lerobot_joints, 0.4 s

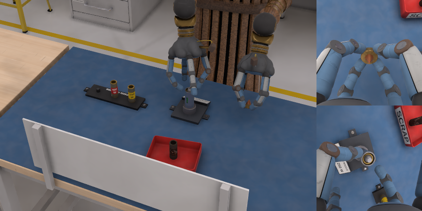R joints 88 -12 -101 102 -7 -79 78, 637 -10 126, 41 16 -90, 38 -92 0, 42, tips 0 -31 178, 127 0 171, 1 30 177, -127 0 171. L joints -30 -6 25 105 0 -61 139, 675 212 116, 63 -3 -77, 52 -72 46, 27, tips 0 24 178, 24 1 178, 0 -23 177, -23 0 178. Torso joints 677. Camera 2093 344 1307, -73 -24 -65, -29 96 -3
{"right_j1.pos": 87.8, "right_j2.pos": -12.0, "right_j3.pos": -100.9, "right_j4.pos": 102.4, "right_j5.pos": -6.9, "right_j6.pos": -78.8, "right_j7.pos": 77.9, "right_grip.pos": 22, "right_thumb_x.pos": 0.0, "right_thumb_y.pos": -31.3, "right_thumb_z.pos": 177.7, "right_index_x.pos": 127.4, "right_index_y.pos": 0.0, "right_index_z.pos": 171.2, "right_middle_x.pos": 0.7, "right_middle_y.pos": 30.4, "right_middle_z.pos": 177.5, "right_ring_x.pos": -127.3, "right_ring_y.pos": 0.0, "right_ring_z.pos": 171.1, "left_j1.pos": -29.8, "left_j2.pos": -5.9, "left_j3.pos": 24.7, "left_j4.pos": 105.4, "left_j5.pos": 0.5, "left_j6.pos": -60.6, "left_j7.pos": 139.0, "left_grip.pos": 14, "left_thumb_x.pos": 0.0, "left_thumb_y.pos": 24.2, "left_thumb_z.pos": 178.1, "left_index_x.pos": 24.2, "left_index_y.pos": 1.2, "left_index_z.pos": 178.1, "left_middle_x.pos": -0.1, "left_middle_y.pos": -22.8, "left_middle_z.pos": 177.4, "left_ring_x.pos": -22.8, "left_ring_y.pos": 0.4, "left_ring_z.pos": 178.0, "t1.pos": 676.7}

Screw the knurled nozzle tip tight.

{"right_j1.pos": 80.4, "right_j2.pos": -4.4, "right_j3.pos": -95.9, "right_j4.pos": 109.8, "right_j5.pos": -3.6, "right_j6.pos": -82.6, "right_j7.pos": 86.0, "right_grip.pos": 24, "right_thumb_x.pos": 0.0, "right_thumb_y.pos": -32.8, "right_thumb_z.pos": 179.1, "right_index_x.pos": 144.4, "right_index_y.pos": 0.0, "right_index_z.pos": 158.5, "right_middle_x.pos": -0.3, "right_middle_y.pos": 33.5, "right_middle_z.pos": 178.5, "right_ring_x.pos": -144.2, "right_ring_y.pos": 0.0, "right_ring_z.pos": 159.0, "left_j1.pos": -31.4, "left_j2.pos": -0.2, "left_j3.pos": 22.1, "left_j4.pos": 106.9, "left_j5.pos": -3.3, "left_j6.pos": -76.2, "left_j7.pos": 144.5, "left_grip.pos": 6, "left_thumb_x.pos": -1.0, "left_thumb_y.pos": -7.8, "left_thumb_z.pos": 156.2, "left_index_x.pos": -18.9, "left_index_y.pos": 3.8, "left_index_z.pos": 147.0, "left_middle_x.pos": -0.2, "left_middle_y.pos": 16.2, "left_middle_z.pos": 149.4, "left_ring_x.pos": 21.2, "left_ring_y.pos": 3.0, "left_ring_z.pos": 144.0, "t1.pos": 676.8}
